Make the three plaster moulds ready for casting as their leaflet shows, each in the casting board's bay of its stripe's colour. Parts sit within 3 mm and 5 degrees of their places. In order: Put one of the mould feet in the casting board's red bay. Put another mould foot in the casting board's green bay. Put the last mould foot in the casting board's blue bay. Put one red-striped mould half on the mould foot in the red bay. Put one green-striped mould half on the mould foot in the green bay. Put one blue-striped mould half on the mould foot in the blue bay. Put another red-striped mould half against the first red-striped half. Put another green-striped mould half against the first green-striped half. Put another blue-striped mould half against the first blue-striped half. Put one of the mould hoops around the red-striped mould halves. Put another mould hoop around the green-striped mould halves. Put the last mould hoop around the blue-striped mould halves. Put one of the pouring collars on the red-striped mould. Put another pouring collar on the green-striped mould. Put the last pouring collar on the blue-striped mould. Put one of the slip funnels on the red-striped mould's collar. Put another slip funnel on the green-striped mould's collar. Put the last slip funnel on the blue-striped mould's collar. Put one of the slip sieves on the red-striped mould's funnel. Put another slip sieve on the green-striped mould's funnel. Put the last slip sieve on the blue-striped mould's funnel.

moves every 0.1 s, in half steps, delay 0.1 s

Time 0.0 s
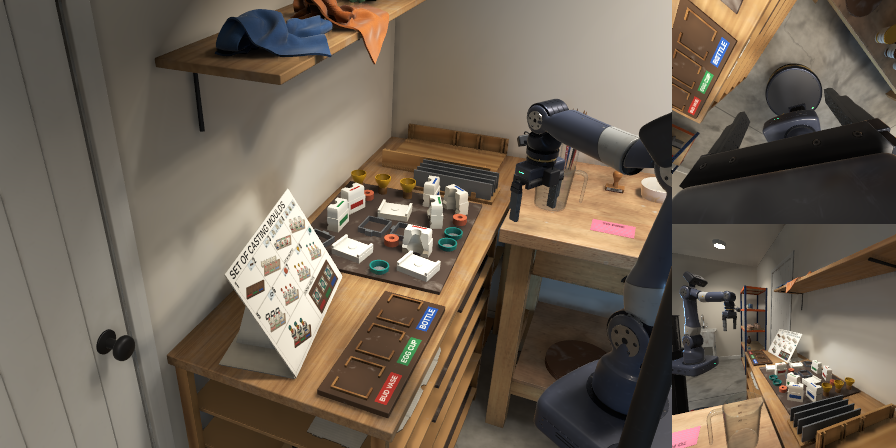C531 R614690575500600499585501553110e654625502

hold
B502498500
B508494501
B516488502
B524482502
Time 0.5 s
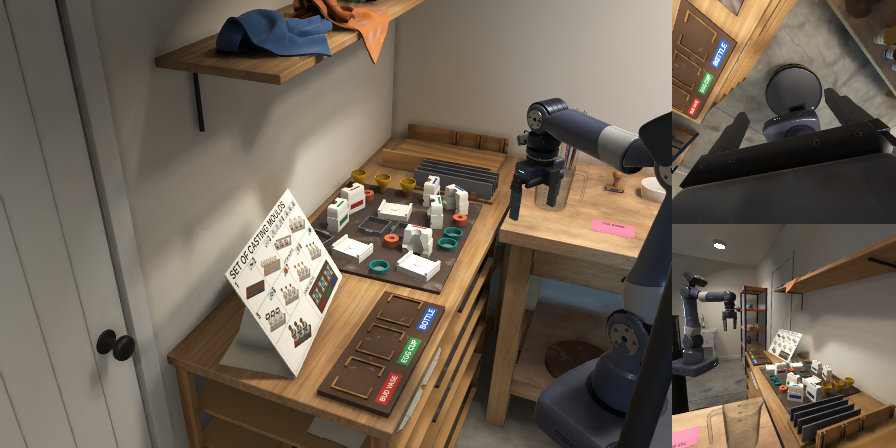C531 R614689579500600499585500553110e654625507

B532477503
R502500504 B538472504
B543468504
B548465504
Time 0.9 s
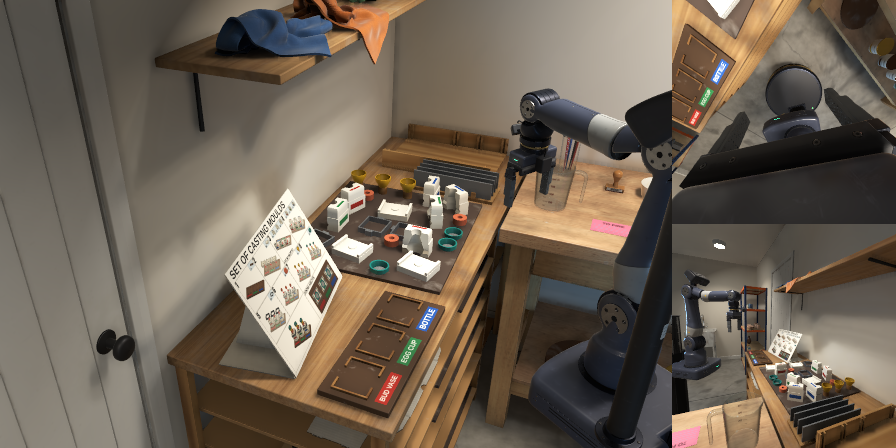C531 R615690602500600499584501554110e656625526

B552463505
B554461505
B555459505
B555459506
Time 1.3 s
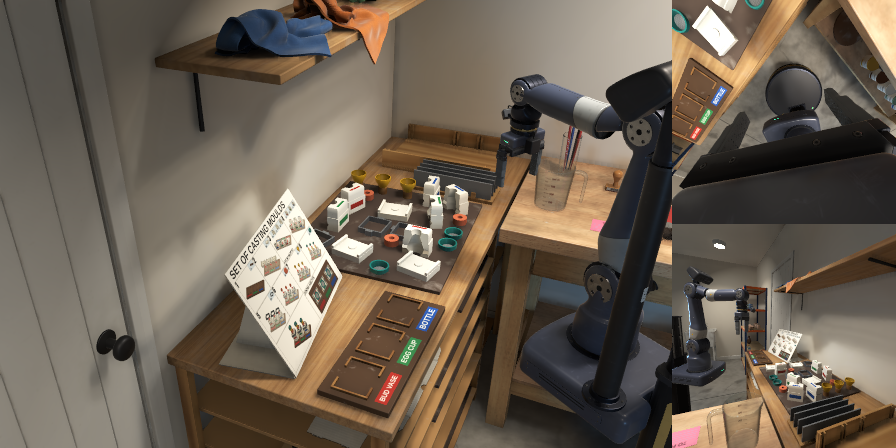C531 R615690626500600499583501556110e657625555

B554461506
B552463505
R500500500 B546466504
B542469504
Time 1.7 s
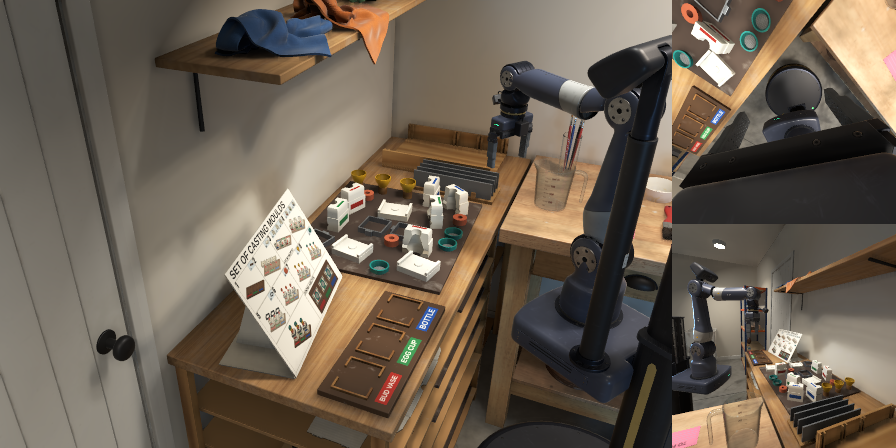C531 R614690653500600499582501557110e658625582

B536473503
B530478503
B522484502
B514490501
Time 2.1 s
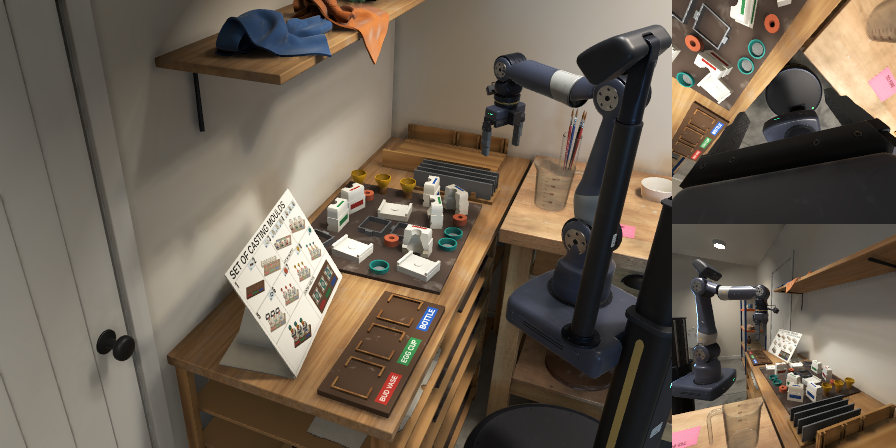C531 R614690670500600499582501558110e658625598

hold
hold
hold
hold
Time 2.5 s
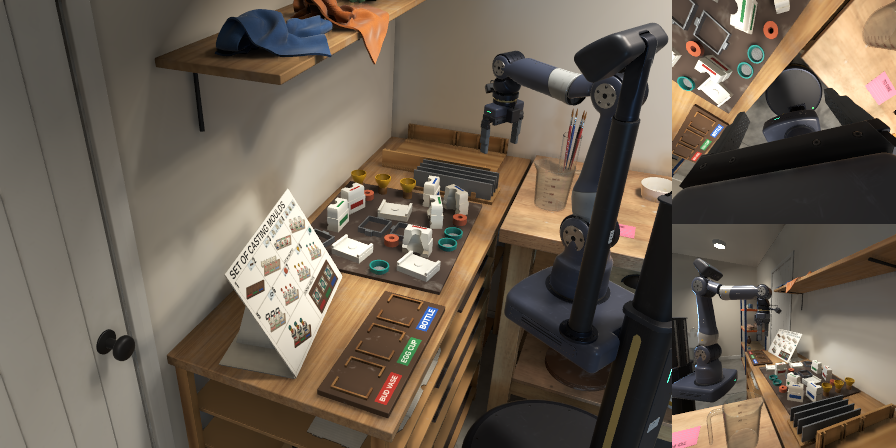C531 R614690671500600499582501558110e659625600

hold
E507501
E529502
E561505
E592507
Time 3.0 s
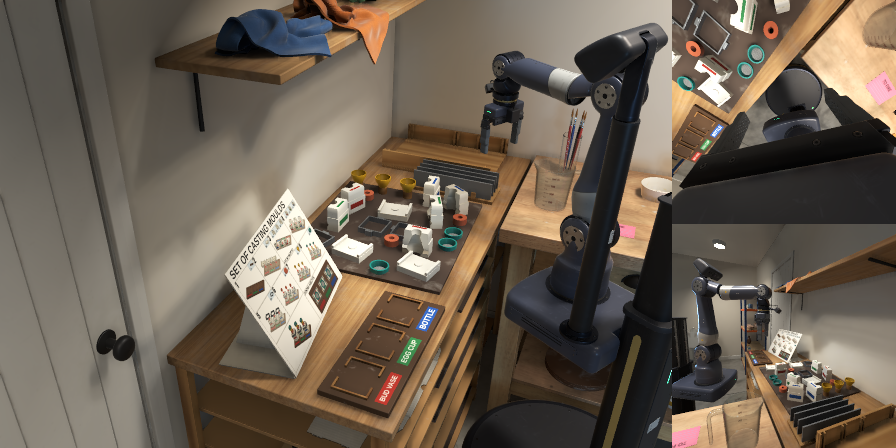C531 R614690671500600499582501558110e659625600

E611508
E614508
E597507
E564505
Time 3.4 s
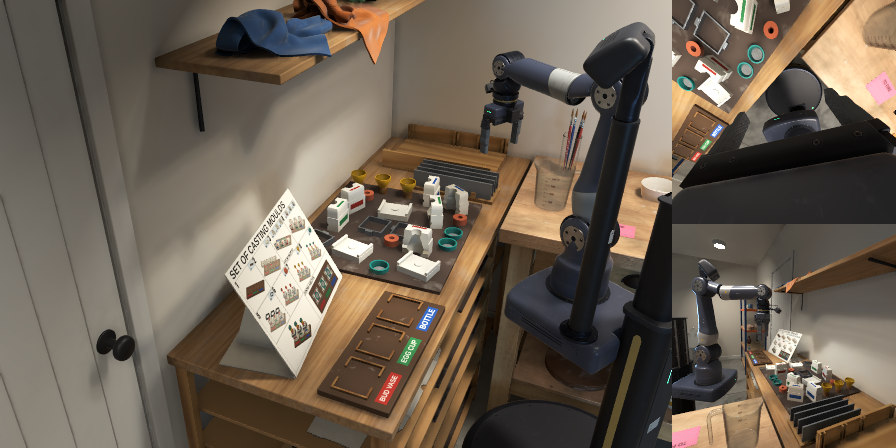C531 R614690671500600499582501558110e659625600

hold
hold
hold
hold
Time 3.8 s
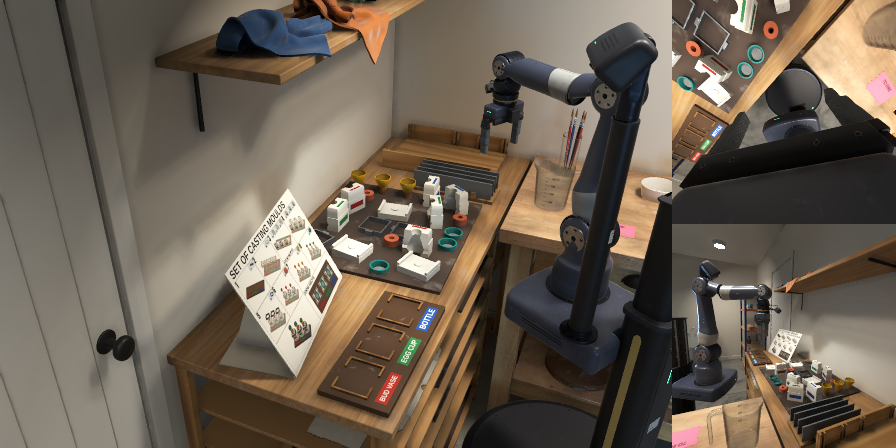C531 R614690671500600499582501558110e659625600

hold
hold
R488506490
R473514479500498502500
R454524465502494502500
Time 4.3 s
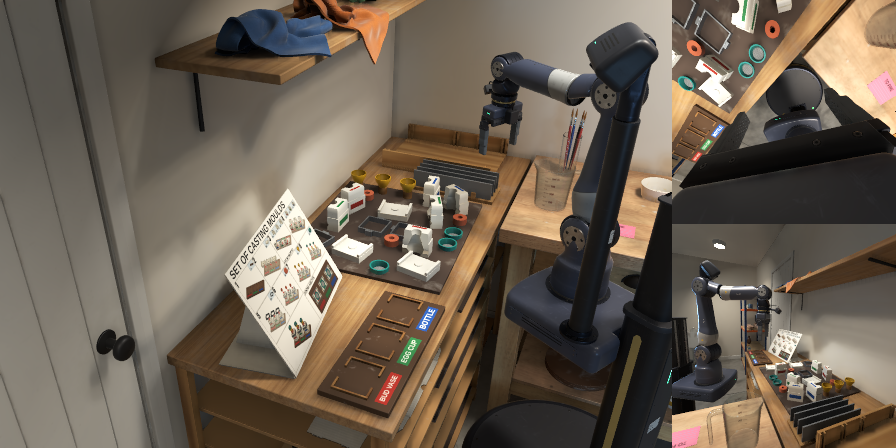C531 R611691669500600499581501558110e659625600

R437534452505490503500
R422542443505488505500
R415546438506486507500
R415546436506484507500
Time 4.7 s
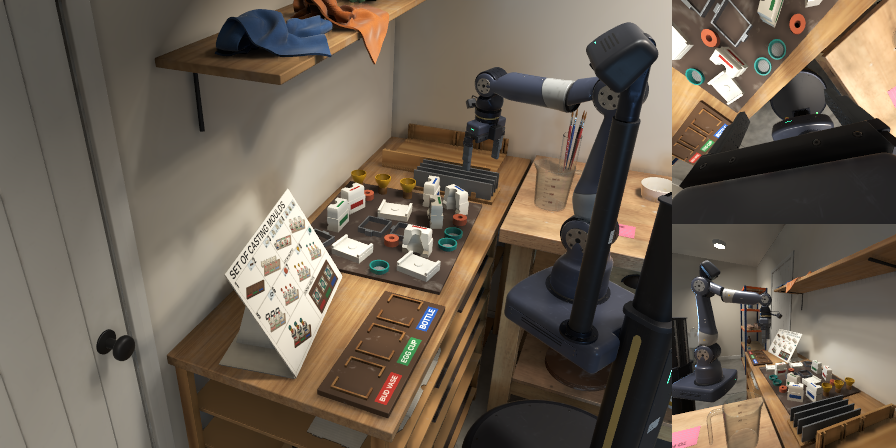C531 R595700657497600503576500565110e658625600

R418544440508482509500
R418546440508482509500
R415552438506484509500
R417560438504486507500
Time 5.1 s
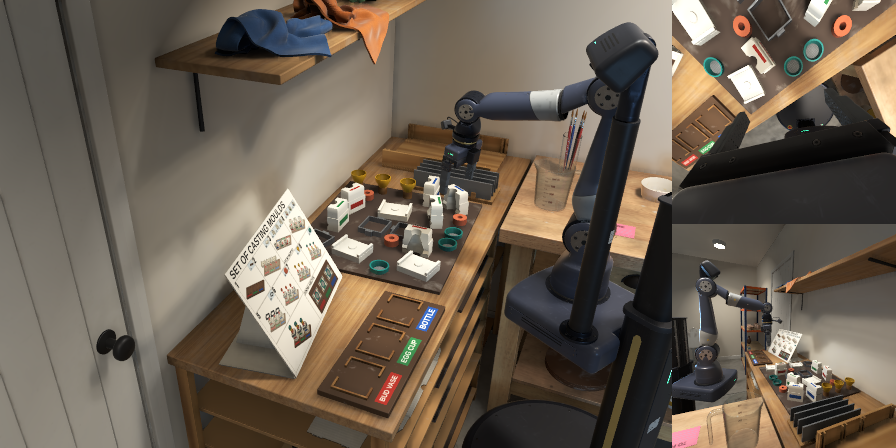C531 R577710644492599508568499574110e653625603

R422570441504488507500
R427580446503490505500
R437588452501490506500
R451598463
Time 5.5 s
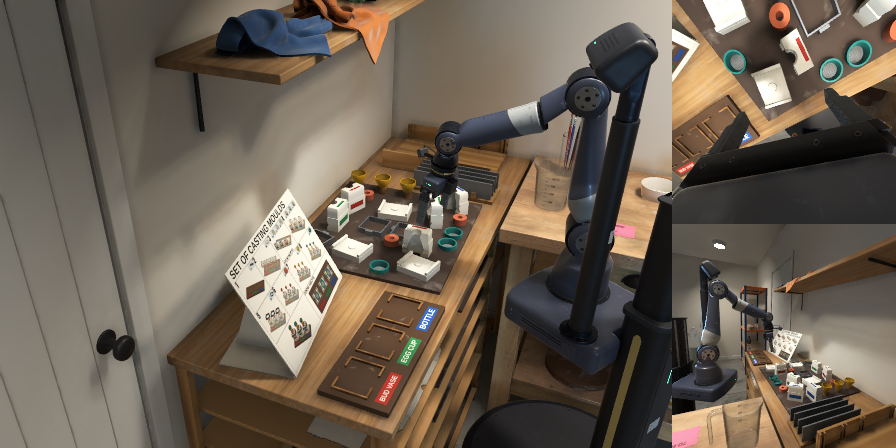C531 R561727632488599510561499579110e639628606

R468600476501496504500
R483590487
R493576495
R500556500
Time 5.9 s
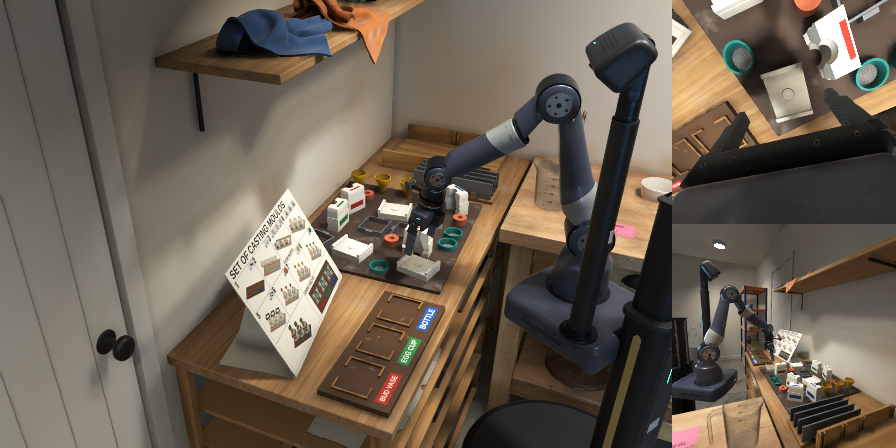C531 R556747629487599510560500580110e625632608

R502536502
R502518502
hold
hold
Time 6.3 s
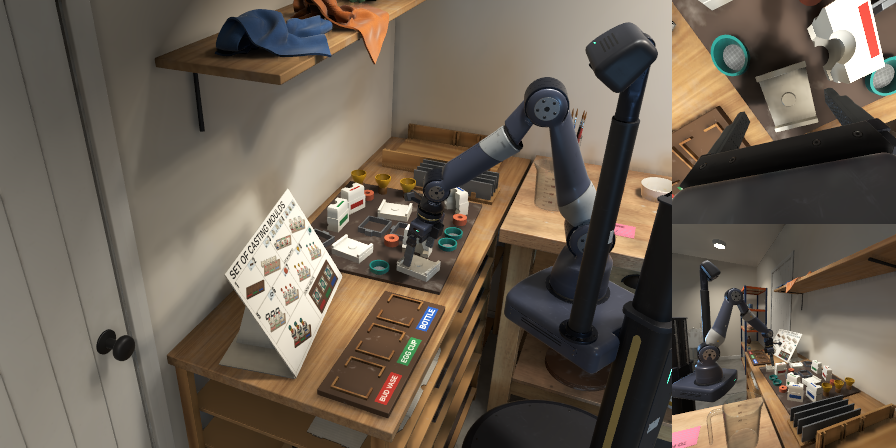C531 R556752629486598510560500580110e621634609

hold
hold
hold
R504498501
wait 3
R504510507500498500484
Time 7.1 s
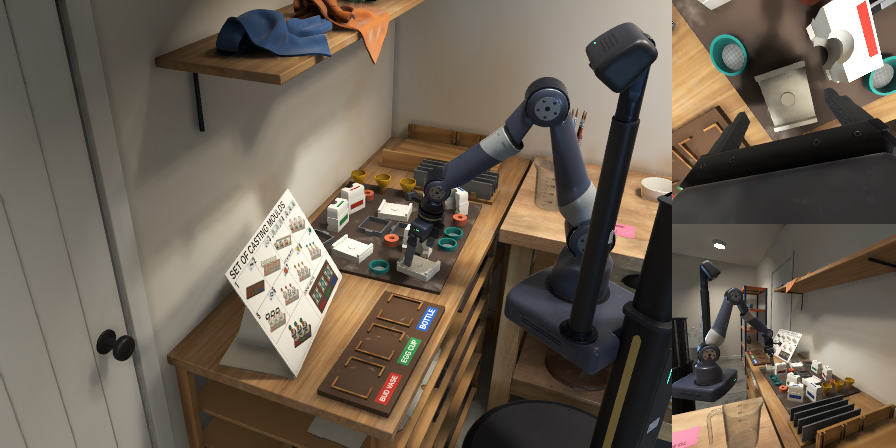C531 R557752629486598510560500580110e622634609

R503522514
R502522510
R503514503
R504518499
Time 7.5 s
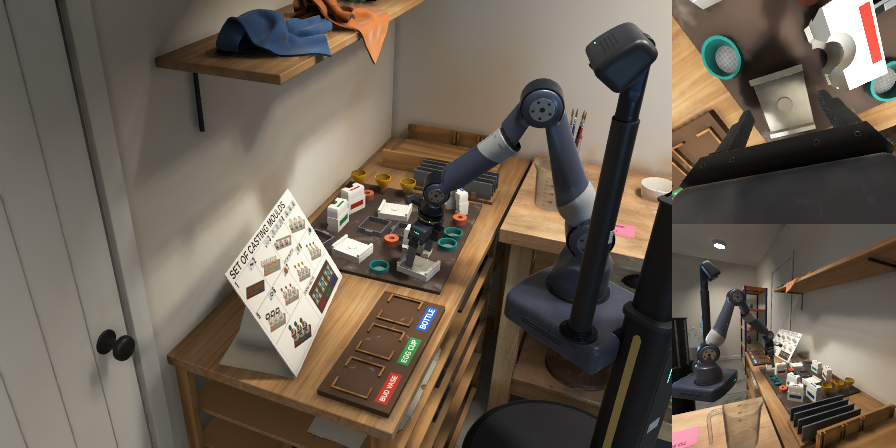C531 R557756631486599510559500580094e619635610

R502524500
R500528500
R502526500
R502520500
